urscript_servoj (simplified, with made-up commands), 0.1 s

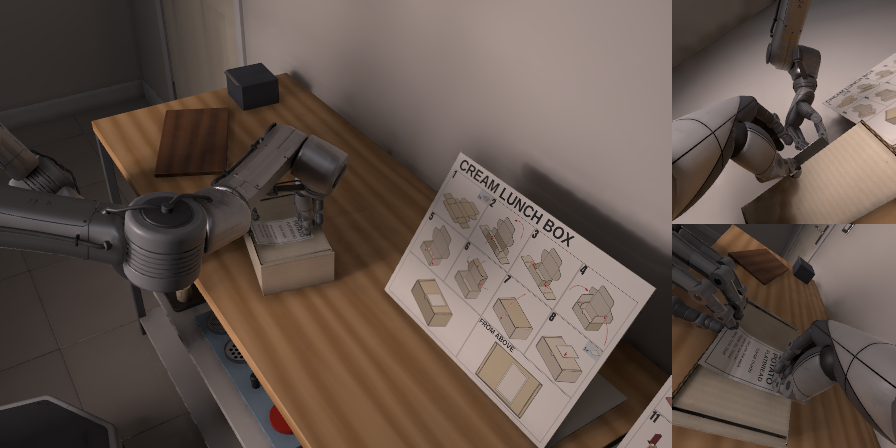R joints 70 37 -69 76 100 -53 -36, 726 -64 90, 0 0 -100, 19 98 0, 7, tips 17 39 133, 24 61 134, 6 64 135, -11 64 131. L joints 22 12 -59 84 -87 -64 101, 617 -30 102, 94 4 -34, -34 6 -94, 20, tips 16 -33 134, 25 -69 135, 7 -69 135, -12 -70 131. Torso joints 730. Base. Camera 418 -1110 920, 26 75 -60, 94 -33 0
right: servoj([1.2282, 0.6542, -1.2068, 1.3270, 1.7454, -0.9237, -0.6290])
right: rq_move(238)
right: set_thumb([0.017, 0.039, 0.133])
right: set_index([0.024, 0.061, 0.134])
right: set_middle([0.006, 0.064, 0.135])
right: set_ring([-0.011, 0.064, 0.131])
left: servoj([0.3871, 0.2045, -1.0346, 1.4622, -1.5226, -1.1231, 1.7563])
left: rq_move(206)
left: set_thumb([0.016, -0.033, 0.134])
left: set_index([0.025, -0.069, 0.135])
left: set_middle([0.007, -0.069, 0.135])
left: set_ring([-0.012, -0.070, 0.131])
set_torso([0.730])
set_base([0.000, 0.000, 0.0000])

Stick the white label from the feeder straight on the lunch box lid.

right: servoj([1.2191, 0.6493, -1.2072, 1.3199, 1.7465, -0.9185, -0.6405])
right: rq_move(255)
right: set_thumb([0.018, 0.051, 0.129])
right: set_index([0.024, 0.056, 0.133])
right: set_middle([0.006, 0.061, 0.134])
left: servoj([0.3884, 0.2033, -1.0335, 1.4622, -1.5214, -1.1222, 1.7545])
left: rq_move(205)
left: set_thumb([0.016, -0.032, 0.134])
left: set_index([0.025, -0.069, 0.136])
left: set_middle([0.007, -0.070, 0.135])
left: set_ring([-0.011, -0.070, 0.131])
set_base([0.000, 0.000, 0.0002])
